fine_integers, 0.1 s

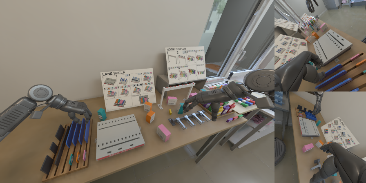R 296 -397 211, 0 0 -100, 71 71 0, 96, tips 15 -12 123, 21 106 124, 4 106 125, -13 107 122, -28 104 102. L 501 143 114, 0 0 -100, 0 100 0, 15, tips 15 -32 124, 24 -62 125, 6 -62 125, -10 -40 66, -21 -39 60. Base. Head -18 31. Camera 106 -29 529, 79 -27 -56, -31 -95 2
29571,-39653,21122,12009,28995,-41,9600,1495,-1205,12306,2110,10565,12424,397,10633,12532,-1253,10670,12162,-2814,10436,10222,50148,14309,11362,16,-31377,34,1474,1514,-3196,12449,2367,-6183,12538,586,-6156,12543,-967,-4023,6644,-2091,-3911,5982,0,0,0,-3148,5337

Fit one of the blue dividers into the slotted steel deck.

29605,-39654,21105,12010,28994,-44,9600,1492,-1200,12307,2112,10562,12425,393,10631,12533,-1256,10666,12164,-2816,10434,10224,50860,14087,9699,-52,-31407,50,1456,1527,-3212,12448,2373,-6195,12507,584,-6164,12549,-973,-4031,6677,-2151,-3912,5978,1,-1,0,-3148,5337
